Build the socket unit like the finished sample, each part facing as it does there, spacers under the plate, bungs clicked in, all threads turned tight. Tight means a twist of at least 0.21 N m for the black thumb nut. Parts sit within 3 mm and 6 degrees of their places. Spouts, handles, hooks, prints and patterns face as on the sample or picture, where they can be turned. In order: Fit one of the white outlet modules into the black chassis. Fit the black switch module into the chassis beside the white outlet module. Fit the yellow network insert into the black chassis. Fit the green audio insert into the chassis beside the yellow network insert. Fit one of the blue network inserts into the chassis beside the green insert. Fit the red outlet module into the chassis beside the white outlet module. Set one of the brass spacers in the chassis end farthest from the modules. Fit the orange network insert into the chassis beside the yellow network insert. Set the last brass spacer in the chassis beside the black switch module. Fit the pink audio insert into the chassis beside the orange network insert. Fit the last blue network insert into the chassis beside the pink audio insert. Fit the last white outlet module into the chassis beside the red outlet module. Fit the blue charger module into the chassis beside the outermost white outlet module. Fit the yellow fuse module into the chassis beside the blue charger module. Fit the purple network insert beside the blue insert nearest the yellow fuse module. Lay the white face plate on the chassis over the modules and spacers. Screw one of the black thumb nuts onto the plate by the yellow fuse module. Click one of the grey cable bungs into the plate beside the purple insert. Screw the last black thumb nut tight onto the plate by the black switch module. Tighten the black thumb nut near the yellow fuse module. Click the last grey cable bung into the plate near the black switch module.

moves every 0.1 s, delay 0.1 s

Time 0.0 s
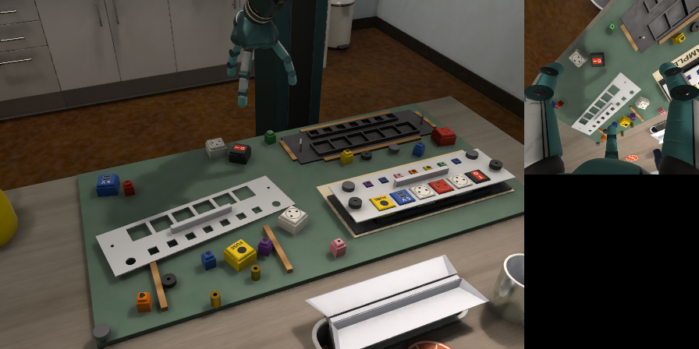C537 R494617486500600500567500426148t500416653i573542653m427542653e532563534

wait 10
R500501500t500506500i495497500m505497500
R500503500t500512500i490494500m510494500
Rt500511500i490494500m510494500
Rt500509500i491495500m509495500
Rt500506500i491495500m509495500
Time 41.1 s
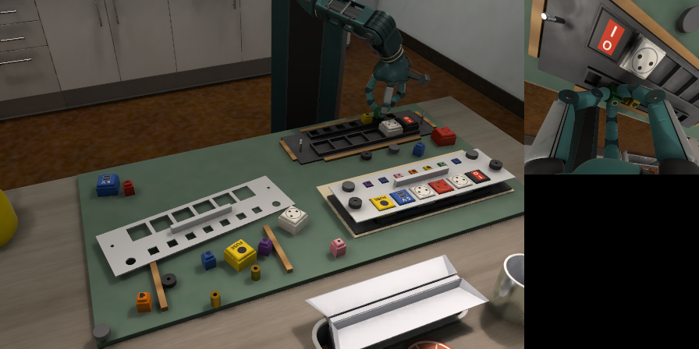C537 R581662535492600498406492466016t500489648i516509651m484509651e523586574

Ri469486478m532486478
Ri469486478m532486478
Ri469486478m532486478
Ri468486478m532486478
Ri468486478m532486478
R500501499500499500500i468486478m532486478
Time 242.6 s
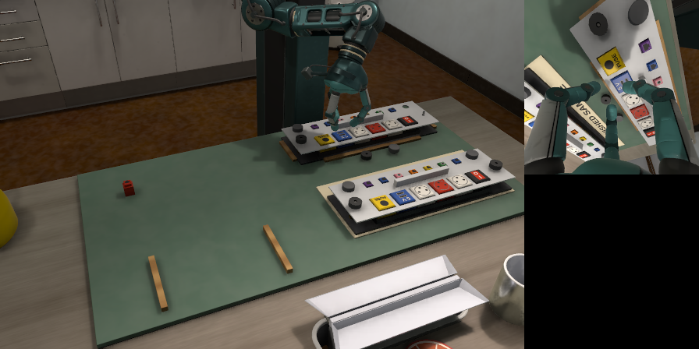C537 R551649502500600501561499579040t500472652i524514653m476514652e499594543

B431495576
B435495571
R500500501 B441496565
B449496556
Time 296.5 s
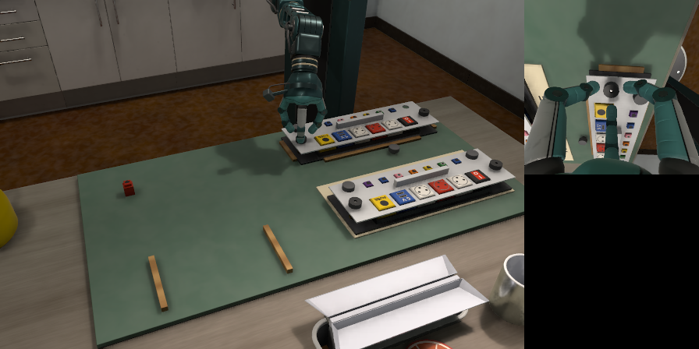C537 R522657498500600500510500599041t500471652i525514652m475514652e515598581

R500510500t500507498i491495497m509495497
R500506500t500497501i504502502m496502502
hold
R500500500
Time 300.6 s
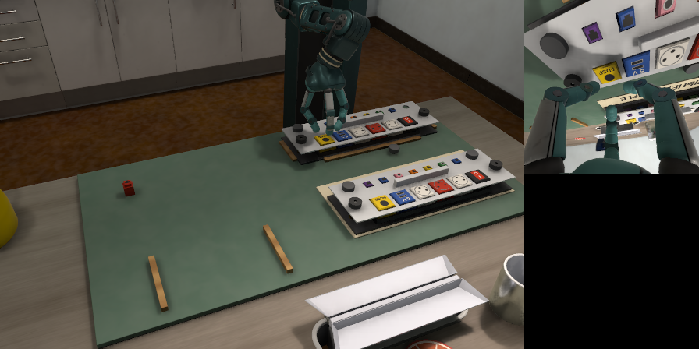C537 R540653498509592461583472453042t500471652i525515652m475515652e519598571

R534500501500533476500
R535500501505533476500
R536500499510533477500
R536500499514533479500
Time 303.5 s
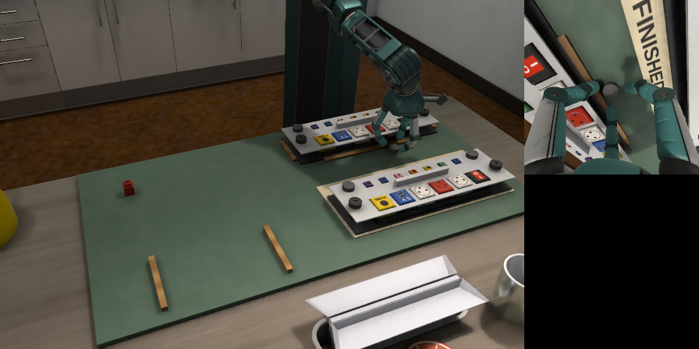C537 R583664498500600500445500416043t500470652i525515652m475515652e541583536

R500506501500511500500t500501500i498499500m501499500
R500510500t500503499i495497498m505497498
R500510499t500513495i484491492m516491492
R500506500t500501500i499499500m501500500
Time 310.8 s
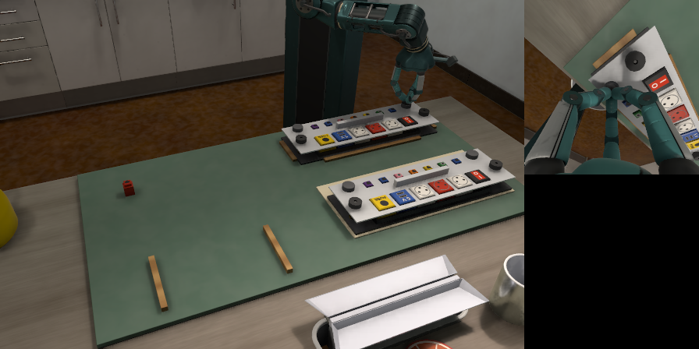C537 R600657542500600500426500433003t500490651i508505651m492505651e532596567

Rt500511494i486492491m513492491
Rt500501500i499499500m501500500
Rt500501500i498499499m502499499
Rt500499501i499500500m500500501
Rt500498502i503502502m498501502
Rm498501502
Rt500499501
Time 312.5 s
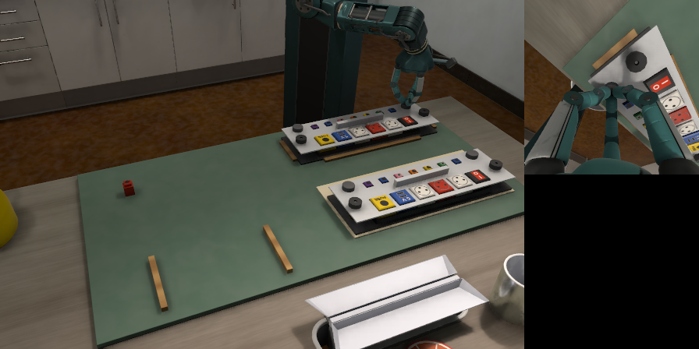C537 R600658543500600500426500433005t500489652i509505652m491505652e532596567

R500511500
R500512500t500498501
R500514500
R500516500i501501501
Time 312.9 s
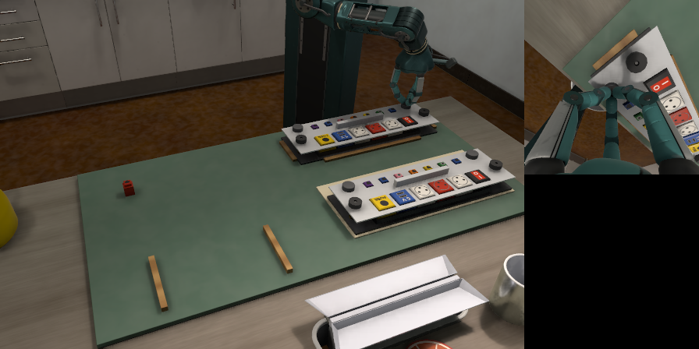C537 R600658543501600500426501433005t500490652i509505652m490506652e532596567

R500518500t500499501
R502501499t500503499i496497498m504497498
R501501499500500501500t500507497i491495495m510494495
Rt500510495i488493493m512493493
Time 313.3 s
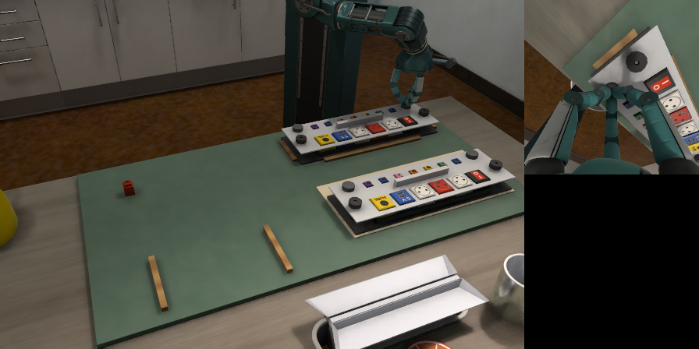C537 R600658543500600500426500433002t500491651i508504651m492505651e533596567

hold
Ri490494494
hold
R499500500t500491502i507504502m493504502
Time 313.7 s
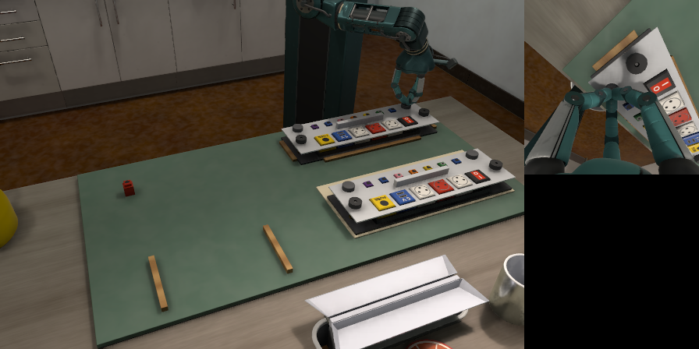C537 R600658542500600500426500433000t500493650i506504650m494504650e532596567

R498499501t500486502i512507502m488507502
R497496501499500501500t500481502i516510502m484509502
R497492501t500479501i518510501m483510501
R499485501t500481500i518510501m483510501
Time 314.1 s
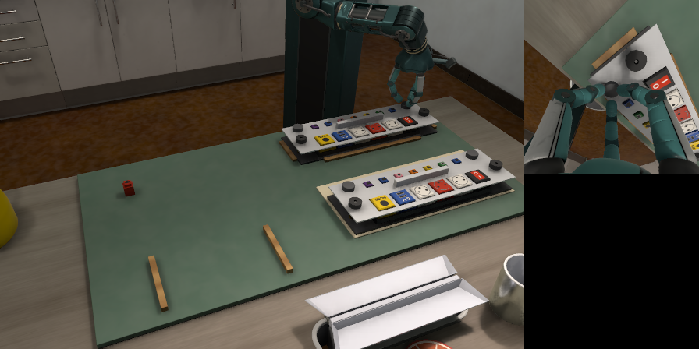C537 R599657543499600499426499433027t500477652i518511652m482511652e532596568

R500473500t500483500i517510500m483510500
R500461500
R500451500
R500450500i502501500
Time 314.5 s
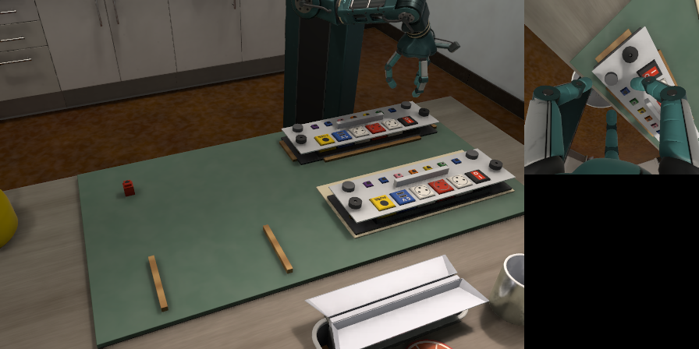C537 R599645543500600499426499433068t500457653i536521652m464521652e532596568

R500460500
R500475500
R500489500
hold
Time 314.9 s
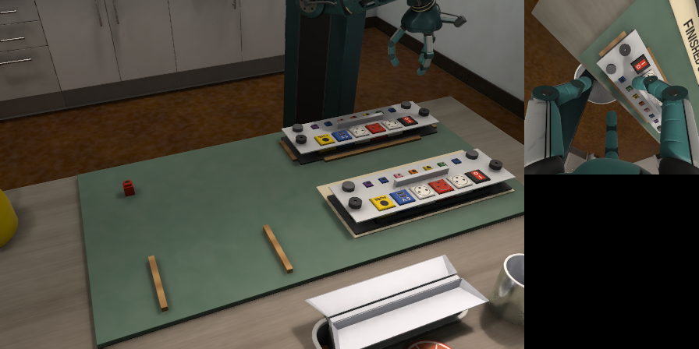C537 R599630543500600499426499433070t500457653i537522652m462522652e534595566

hold
R500500500
hold
hold
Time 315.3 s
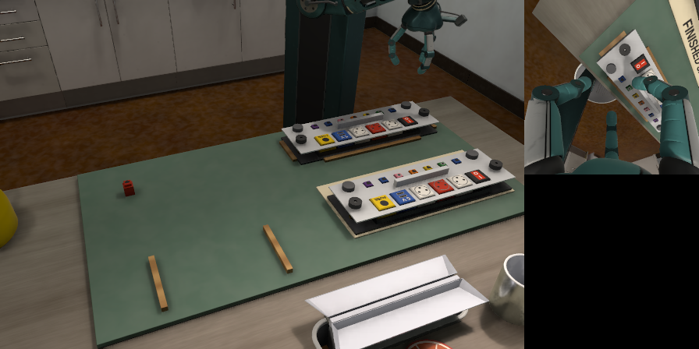C537 R599630543499600499426499433070t500457653i537522652m462522652e535595566

hold
hold
hold
hold
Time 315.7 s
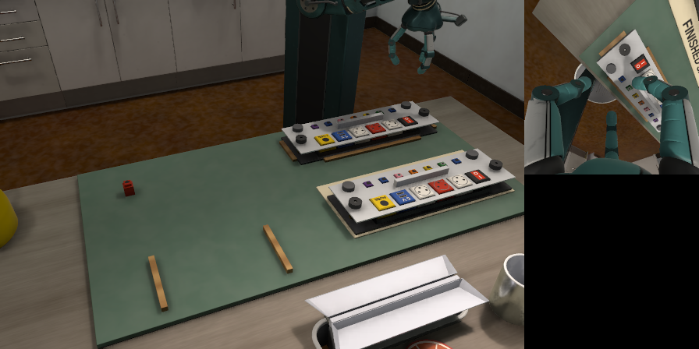C537 R599630543499600499426499433070t500457653i537522652m462522652e535595566

done
